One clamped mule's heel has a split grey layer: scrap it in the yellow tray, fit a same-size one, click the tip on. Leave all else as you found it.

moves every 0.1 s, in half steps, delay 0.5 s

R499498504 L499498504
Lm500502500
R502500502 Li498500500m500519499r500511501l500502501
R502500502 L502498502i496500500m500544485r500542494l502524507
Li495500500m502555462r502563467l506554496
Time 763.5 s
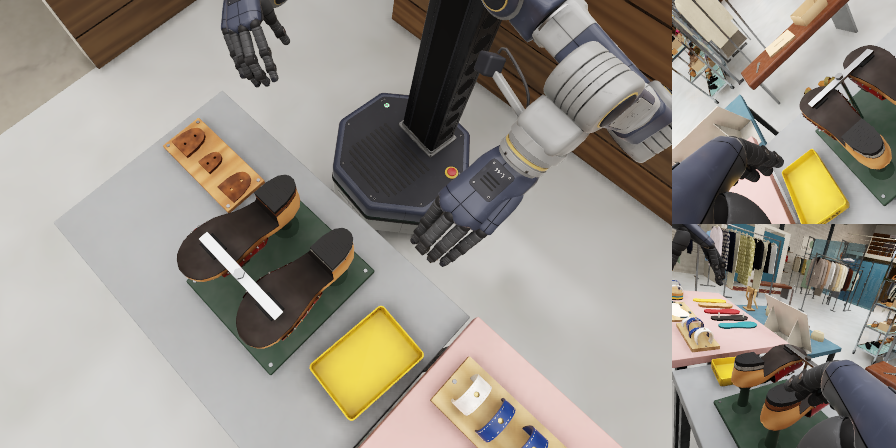C570 R477664391541585467486470406096t515488623i521606624m504606625r487607622l472604602e466694472 L543649309500600500579500561096t515512623i521394624m504394625r487393622l472396602e619648346

Lm502541456r503551448l507561468
Li498500500m502518469l504538454
Ll502511463
Lm500501493l500500484
Lr500500495l501500494
Rm500498500 Ll500500498
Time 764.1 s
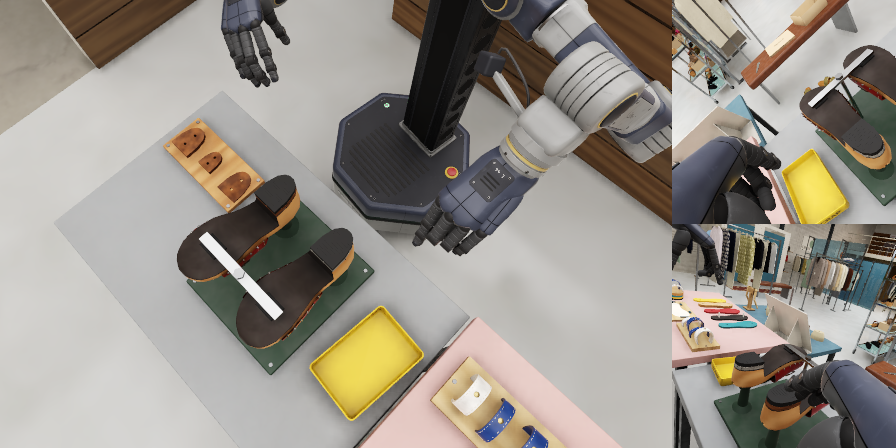C570 R477664391541585467486471405096t515488623i521606624m504606625r487607622l472604602e466694472 L543649309500600501579500561076t515512623i517395624m505447600r488449603l476437606e619648346

Ri498500500m500481499r500489501l500498501 Lr500499497
Ri496500500m500456485r500458494l502476507
Ri495500500m502445462r502437467l506446496
Rm502459456r503449447l507439468
Ri498500500m502482469r502476456l505461455
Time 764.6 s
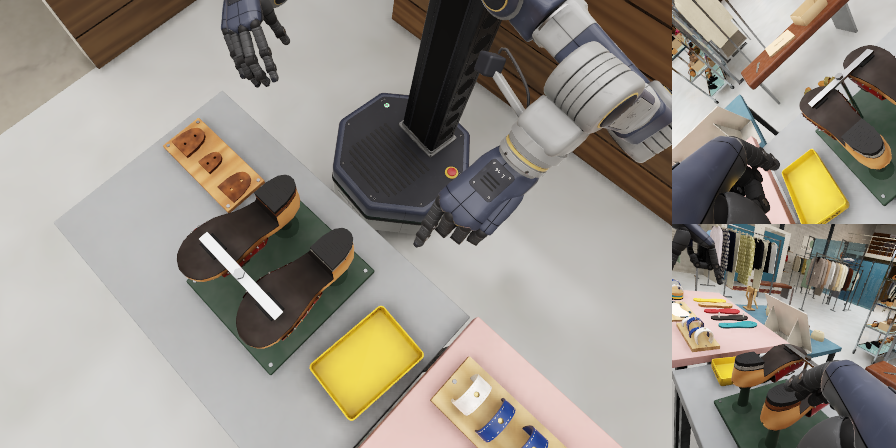C570 R477664391541585467486471405096t515488623i521606624m504606625r487607622l472604602e466694472 L543649309500600500579500561072t515512623i515394624m506456575r490460568l479461560e619648346

Rl501489465
Rm500499493r500500496l500501483
Rr500500498
Rr500501496l501500497 B501504502
B505514505
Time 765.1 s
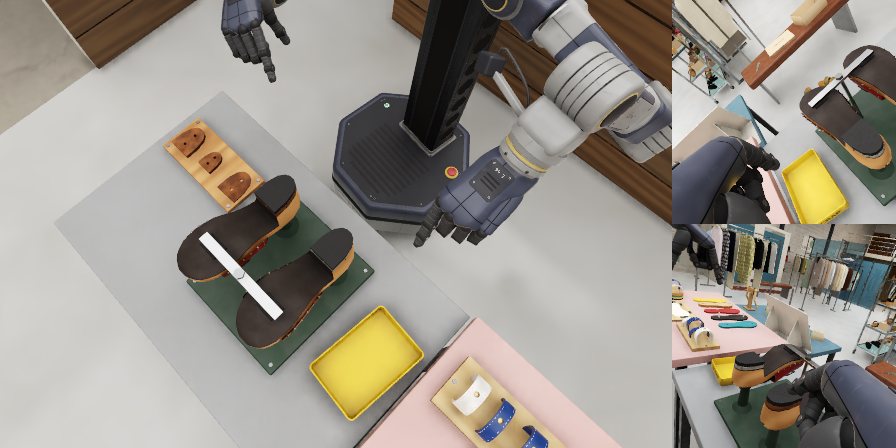C570 R477664391541585467486471405072t515488623i516604624m506546585r490540580l478541587e466694472 L543649309500600501579500561072t515512623i515394624m506457575r490459567l479461560e619648346

Rr500500498 B510527510
Rr500500499 B513539515
B516549519
B518554521
B518555521
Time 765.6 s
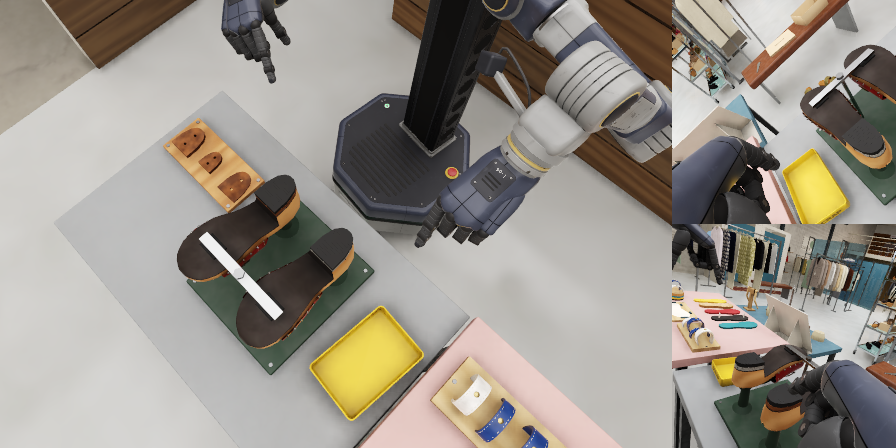C570 R477664390541585467486470406072t515488623i516605624m506544575r490540568l479539560e466694471 L544649309500600500579500561072t515512623i515394624m506457575r490459567l479461560e619648346

B517553520
B515547518
B512537514
B508525510
B504511505
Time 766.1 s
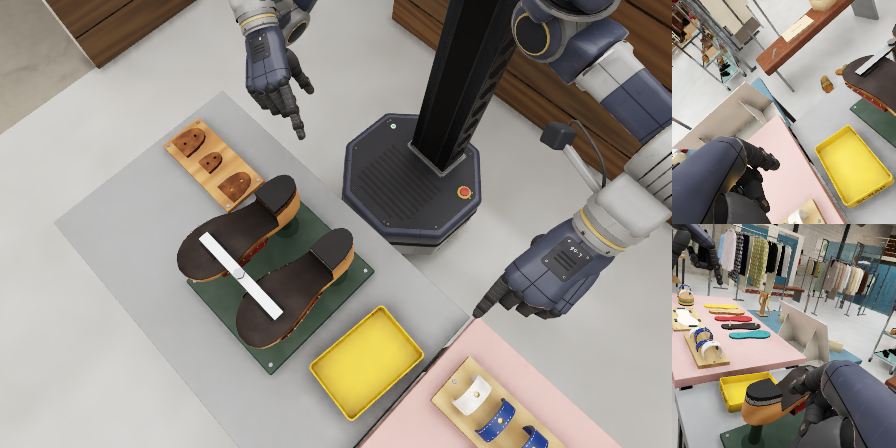C570 R491664359543585470493471405072t515488623i516605624m506543575r490540566l479539560e473694444 L563650283500600501575499566072t515512623i515394624m506457575r490459567l479461560e634648328

hold
hold
hold
hold
hold
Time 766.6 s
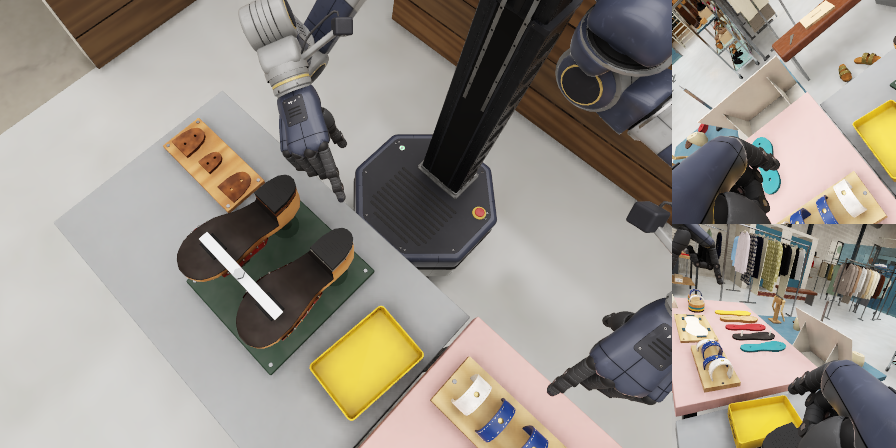C570 R505664335544586473498471404072t515488623i516605624m506543575r490540566l479539560e483695416 L581650263500600501571500570072t515512623i515394624m506457575r490459567l479461560e650648310

hold
hold
hold
R497500506500498502500t500506502i500494502 L495500509498504500500t500494502i500506502
R497500506499498506500t500512501i500489501 L488504512494508501500t500488501i500511501
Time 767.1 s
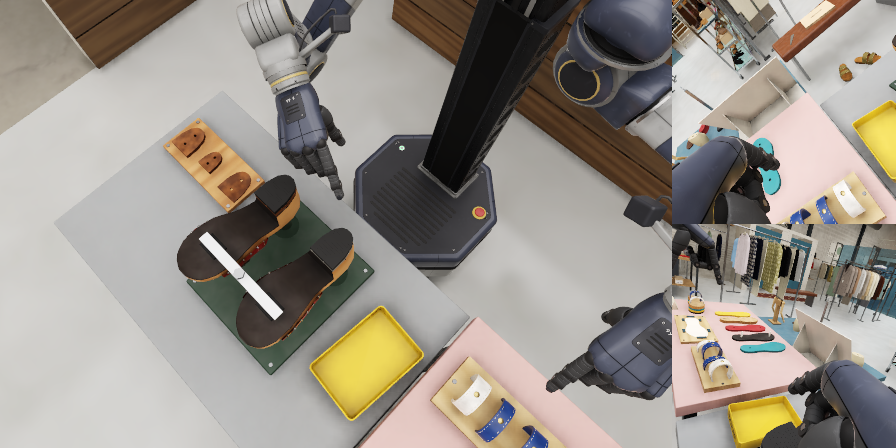C570 R504664336544585473498471404072t515488623i516605624m506543575r490540566l479539560e483694415 L580649264500600500571500570072t515512623i515394624m506457575r490459567l479461560e650648310

R493500509496496512500i500488501 L479508521490514501500i500512501
R490502515496494518500t500511500i500490500 L471510532486520502500t500489500i500510500
R485504520493492521500t500512501i500488501m500500498r500500499l500500499 L458514543482530501500t500488501i500512501m500500498r500500498l500500499
R481504522492488527500t500503500i500497500m500500499r500501500l500500499 L448518551477536503500t500497500i500503500m500500499r500500499l501500500e493536505
R478506525491486533500t500514500i500487500m500500499r500500499 L441522558473542502500t500486500i500513500m500500499r500500499l500500499e489540505
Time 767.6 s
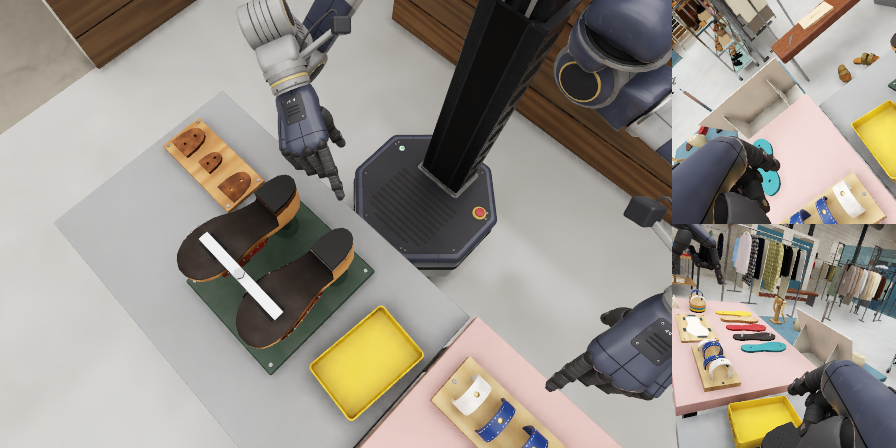C570 R504664336544586473499471404067t515490624i516602625m506543575r490540566l479539560e483694415 L579650264500600500572500569068t515510624i515398625m506457575r490459567l479461560e650648310

R474506529491486537500t501528496i501473496m500500497r500500497l500500498 L437526564471546504500t501472496i501526496m500500497r500500497l501500498e487546506
R474508531490484541500t500497500i500504500m500500501r500500501l500500501 L434528568469548504500t500503500i500496500m500500501r500500501l500500501
R473508533490482543500t500487500r500500501 L434526568469548504500t500513500l500500501
R471510534490484543500 L434526566469548504500
R469510534490484543500 L434528566469548504500e475542505
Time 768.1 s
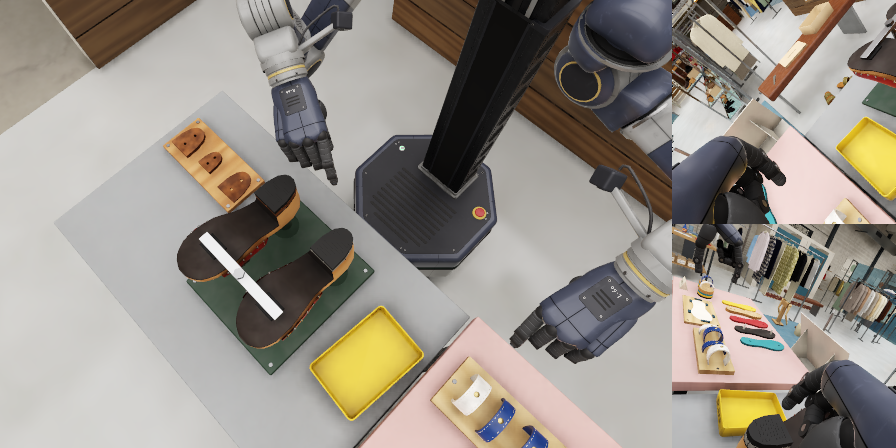C570 R499665340528592471513466407043t515506625i516586626m506544573r490540566l479539559e482694417 L568654274496598483588512547044t515494625i516414626m506457573r490459565l479461559e649656311

R471512532490482543500 L434528566471548504500e475536503
R471512532488482543500 L437528564471548504500
R471510532488484543500 L435528564469548504500
R471510532490484543500 L435528562469548504500
R471512532490484541500 L437528562469548504500e468520496
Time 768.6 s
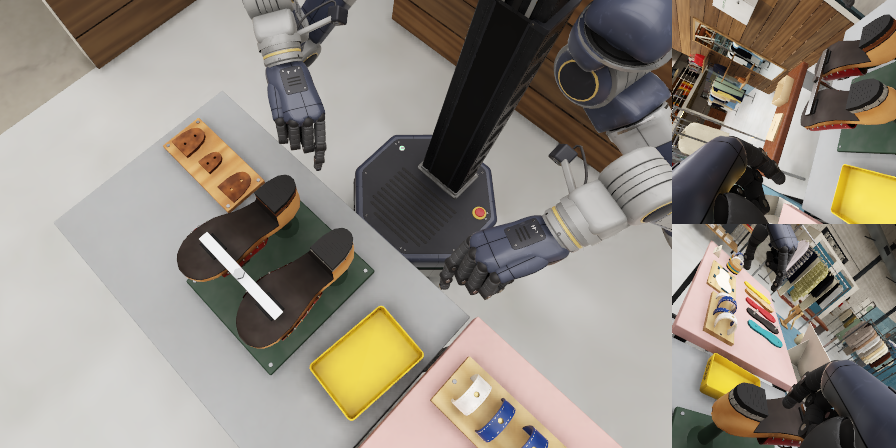C570 R490668348495593464540468414045t515505625i515588626m506543574r490540566l478539560e480695424 L550661290480589460598521499046t515495625i515412626m506457574r490459566l479461560e644669312

R474512531491484539500 L439528560469546504500
R476510527491486535500 L444526557473542502500
R479508523494488529500 L449522549475538503500
R483508520495490523500 L458518539479532503500
R488506514495492520500 L468514530486526502500
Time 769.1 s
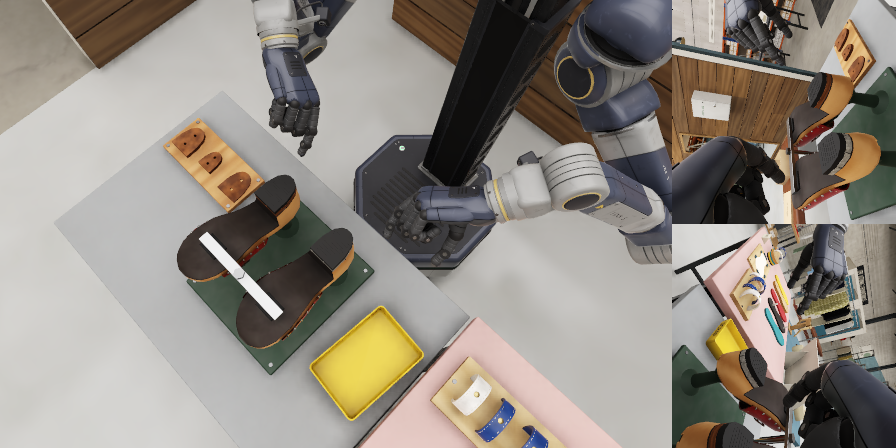C570 R481671356466581451563481425047t515504625i516589626m506544574r490540566l478539560e483699433 L531669307456575451585516450047t515496625i515411626m506457574r490459566l479461560e636678312

R492504511496496514500 L479510521490518503500
R495502507499498508500 L488506514494510501500
R497500504499498504500 L495502507
L499500504498502500500
R502500502
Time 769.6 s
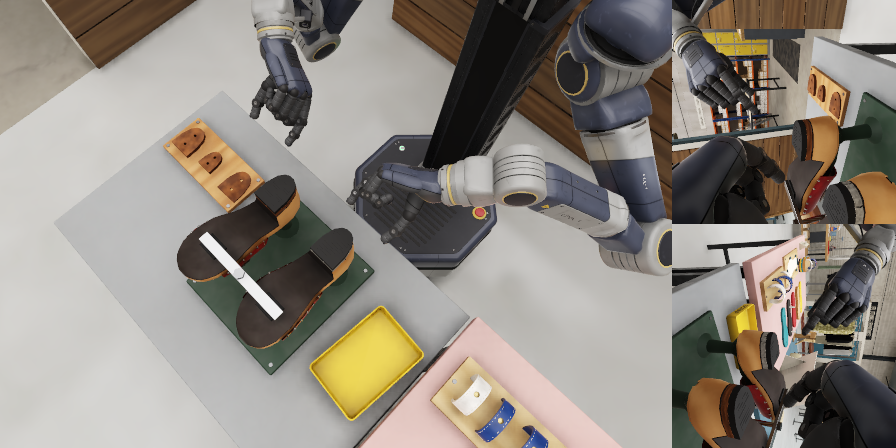C570 R474673362452565441575496434047t515504625i516589626m506544574r490540566l478539560e490704440 L516675320437562453561503421047t515496625i515411626m506457574r490459566l479461560e627681309

hold
hold
hold
R502498502 L502498502
hold
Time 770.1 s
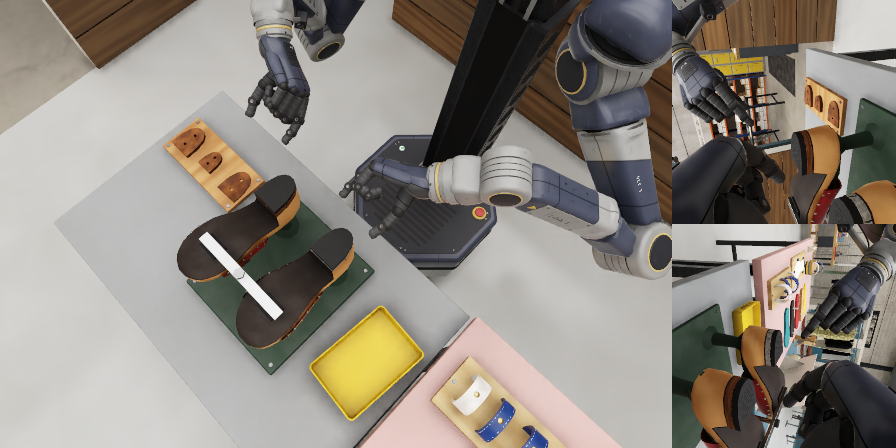C570 R473673363449561439577500436047t515504625i516589626m506544574r490540566l478539560e493705442 L513676322434560455555499417047t515496625i515411626m506457574r490459566l479461560e624681308

L502498502
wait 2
L498502500500498500500
L495508495500496500500
L487514490500494500500
L482520487502492500500
L474528482502488502500
L469534477500484502500
L467538475500484500500e477516505
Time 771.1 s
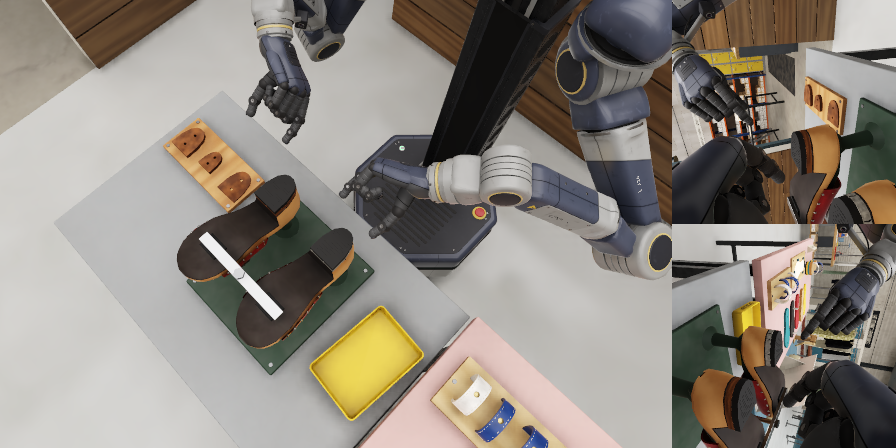C570 R473673363449561439577500436047t515504625i516589626m506544574r490540566l478539560e493705442 L513676322434560455556499417047t515496625i515411626m506457574r490459566l479461560e624681308

L469536475500486500500
L478534483500490500500
L487532490500492502500
L494524497
L498514500
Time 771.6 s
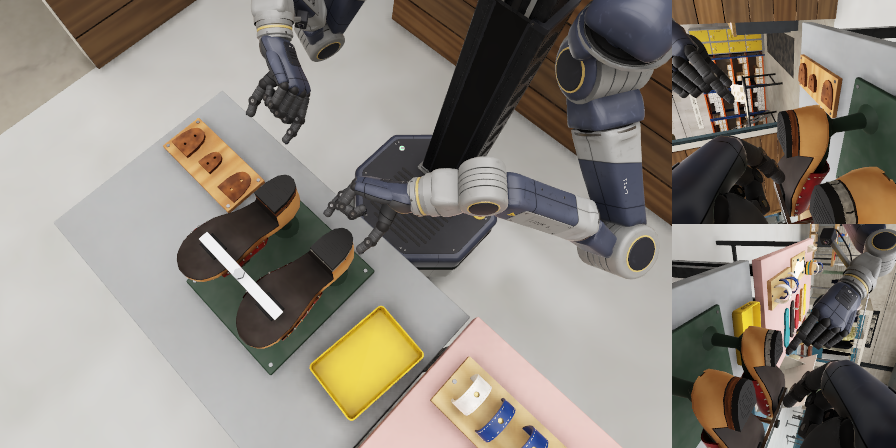C570 R473673363449561439577500436047t515504625i516589626m506544574r490540566l478539560e493705442 L506684316439560448565500424047t515496625i515411626m506457574r490459566l479461560e620685310

L500506500
R502500502
hold
R502498502
Lt500497500i500502500
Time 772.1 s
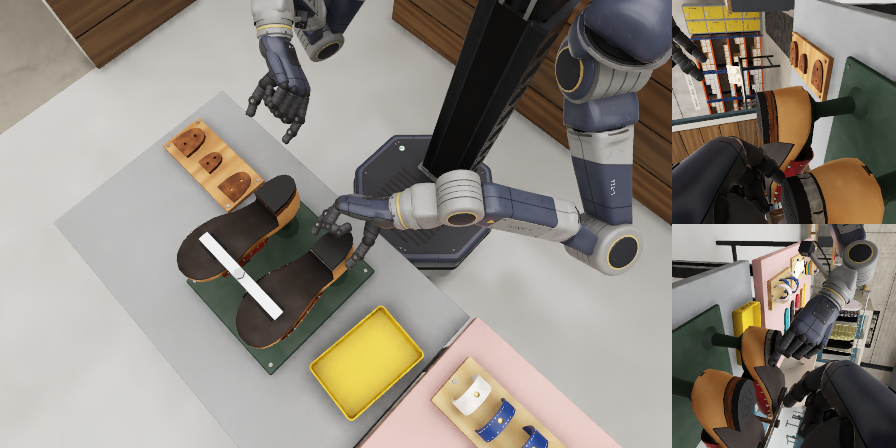C570 R473673363449561439577500436047t515504625i516589626m506544574r490540566l478539560e493705442 L501692313443560444571501429047t515496625i515411626m506457574r490459566l479461560e617690313

L502498502498500498500t500496500i500503500
Lt500496500
L502500502t500496500i500503500
Lt500496500i500503500
Li500503500
Lt500497500i500503500
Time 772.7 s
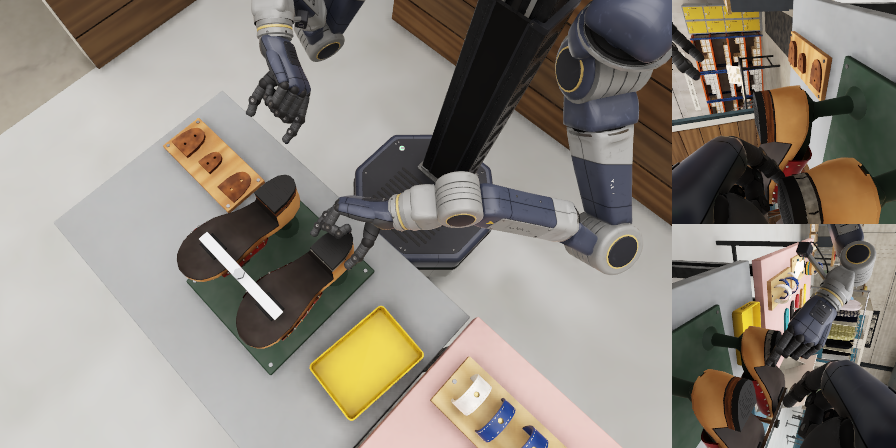C570 R473673363449561439577500436047t515504625i516589626m506544574r490540566l478539560e493705442 L501693312443560444571501429045t515495625i515412626m506457574r490459566l479461560e617690313

Lt500497500i500504500
Lt500497500i500504500
Lt500502500i500504500
L502498502i500505500
Lt500495499i500505499r500500499
Lt501484498i501514497m500500497r500500497l500499498
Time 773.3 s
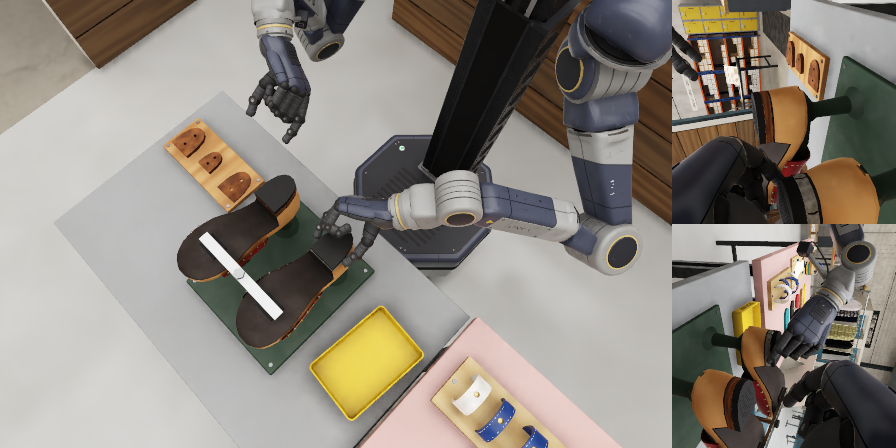C570 R473673363449561439577500436047t515504625i516589626m506544574r490540566l478539560e493705442 L501693312444560444571500429037t515489625i516418626m506457574r490459566l479461560e617690313

Lt501474496i502523495l501500497
Lt501474496i502525495m500500497r500500497l501500497
Lt501473495i502527494m500500497r500500497l501499498
Li503527494m500500497l501500498
Lm500500497r500500497l500500498
L502494500m501500497l500500498
L502492502m501500497r499500497l500500498
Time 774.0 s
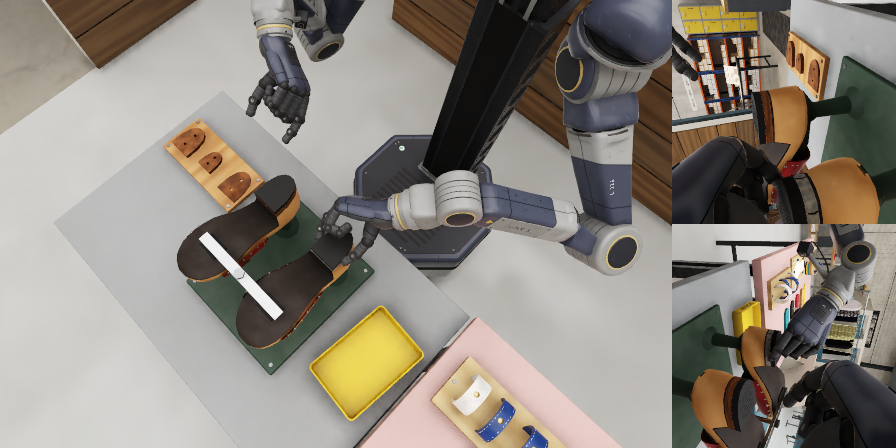C570 R473673363449562439577500436047t515504625i516589626m506544574r490540566l478539560e493705442 L501693312444560444571500429033t515487624i515422625m506456572r490459564l479461557e617690313

L502490502
L502486502m500500497r500499497l500499498
L502484502
L504484503
L502488502m500499499r499499499l500499499
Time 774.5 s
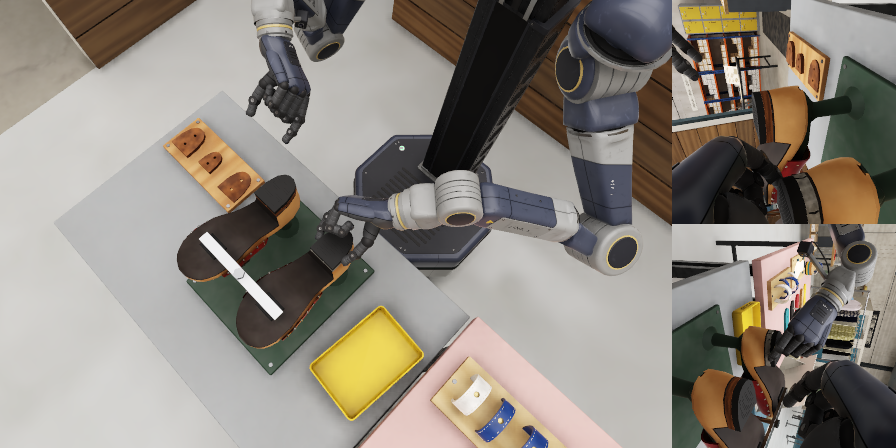C570 R473673363449562439577500436047t515504625i516589626m506544574r490540566l478539560e493705442 L501693312444560444571500429032t516486624i516422625m506456567r491460560l479460554e617690313

L500488502
L500486500
L502480500t502473495m500499499r500498499
L504466501
L508452497
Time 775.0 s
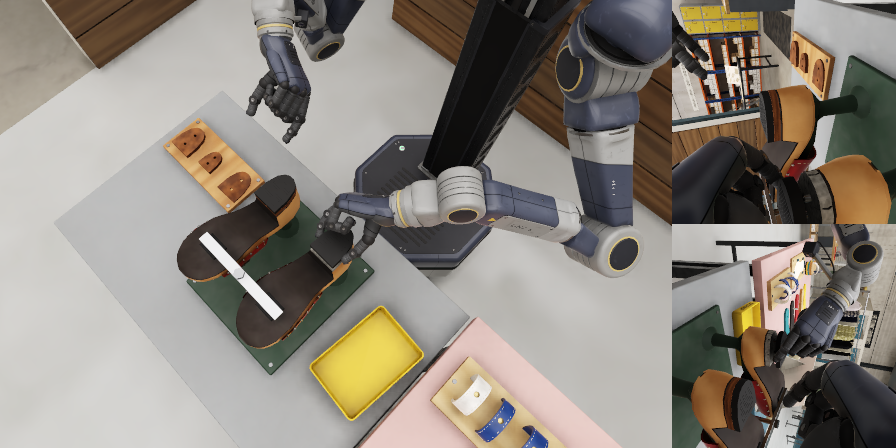C570 R474673363449561439577500436047t515504625i516589626m506544574r490540566l478539560e493705442 L501690312443560444571500429032t515487624i516422625m507456564r490459557l479459552e616688311

R507500495 L527448484500502500500
R514502488 L545452466500504502500
R524504475500502502500 L564466448498504502500
R531506464 L579482438498504502500
R541510451498504502500 L584492433498504502500
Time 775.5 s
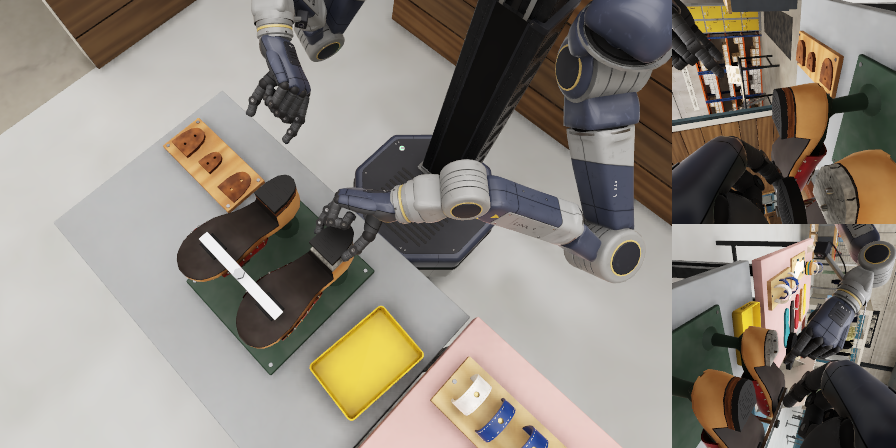C570 R473673363449561439577500436047t515504625i516589626m506544574r490540566l478539560e493705442 L502683312444560444571500429033t515487624i516422625m507455562r490457556l478458551e615686308

R549512440 L584496433498506502500e567504542
R558514431498504502500 L582494433498506502500e555502538
R561516424498504502500 L582494433498504502500e542502534
R564518420498504502500 L582494435498504502500e533502527
R563516422498504502500 L582494435498504502500e526498520
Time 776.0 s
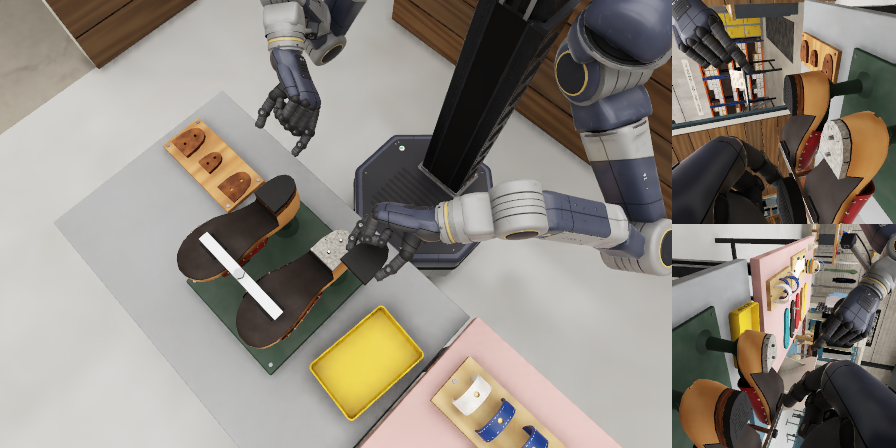C570 R479675356448561440576500435047t515504625i516589626m506544574r490540566l478539560e493706439 L517674300441559445568500427033t515487624i516422625m507455562r490457556l478458551e627681309

R561514428498504502500 L575494440498504502500e519492511
R553512437496504501500 L566494447498504502500e515490506
R543512450 L554494457500504500500
R534510460498502502500 L543494468500502500500
R522504473 L529496480498502500500
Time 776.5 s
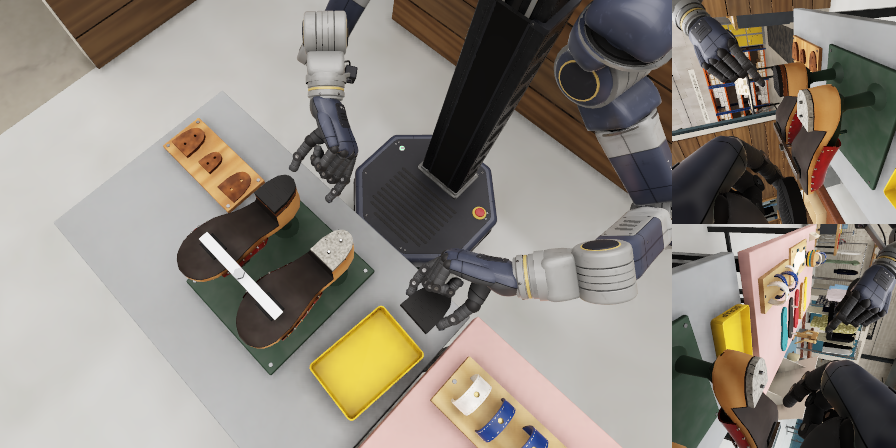C570 R494679335445560442573500431047t515504625i516589626m506544574r490540566l478539560e494705430 L539673281437556447564500423033t515487624i516422625m507455562r490457556l478458551e641682319

R514502484 L518498486
L509498495t503473495
hold
hold
hold
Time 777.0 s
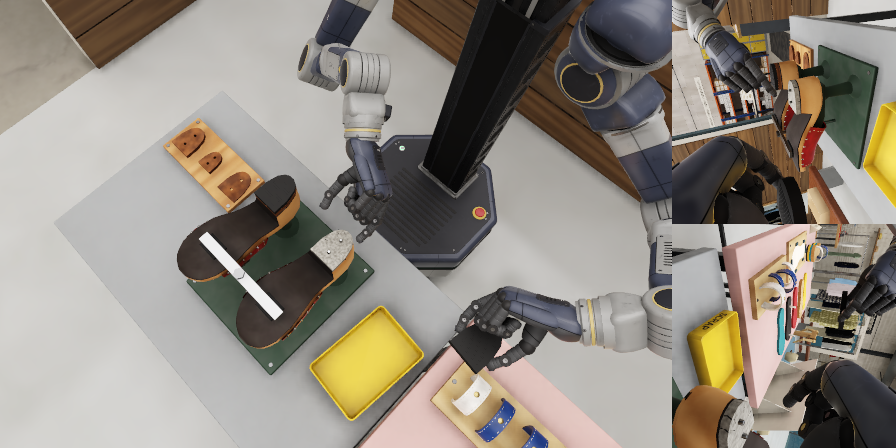C570 R507682320442558443571501429047t515504625i516589626m506544574r490540566l478539560e494703418 L555671268434554449562500421033t515487624i516422625m507455562r490457556l478458551e645680321

hold
hold
hold
L497498504
hold
hold
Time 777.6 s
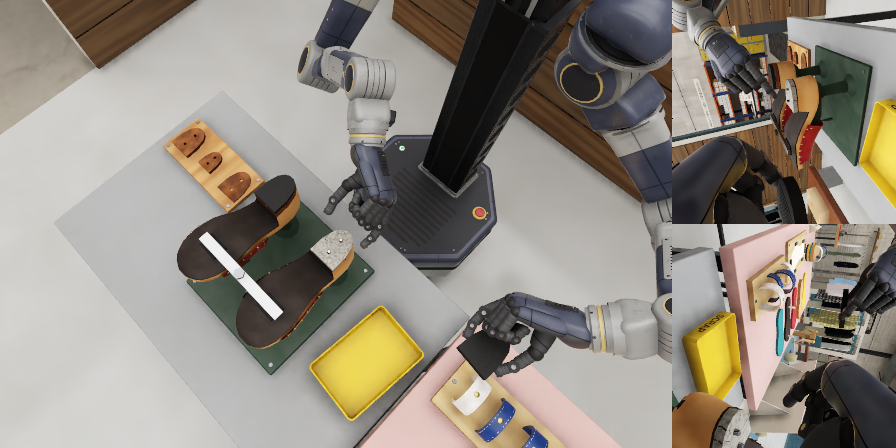C570 R508683318442558442571500429047t515504625i516589626m506544574r490540566l478539560e494702417 L557671267434554448561500421033t516487624i516422625m507455562r490457556l478458551e645680321

hold
R496502499
R492508497
R487514492
R484520488
R480526485
R478532483498500500500
R484532486
